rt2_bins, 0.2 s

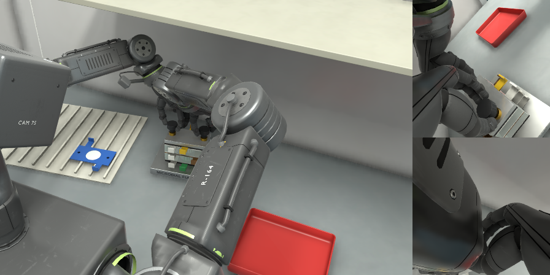R 629 -44 926, 0 0 -100, 85 -53 0, 28, tips 13 19 104, 20 59 105, 5 59 105, -8 34 55, -18 33 49. L 615 38 928, 0 -1 -100, 7 100 -1, 28, tips 12 -19 104, 20 -60 105, 6 -59 105, -8 -34 55, -18 -33 50. Base. Camera -169 -349 1575, 74 27 -62, 38 -92 4

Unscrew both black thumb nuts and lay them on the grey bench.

0 128 128 128 128 128 128 175 128 130 128 128 126 128 128 126 128 128 128 128 127 127 129 128 128 127 128 128 128 176 128 126 128 128 130 128 128 130 128 128 128 128 128 128 128 128 128 128
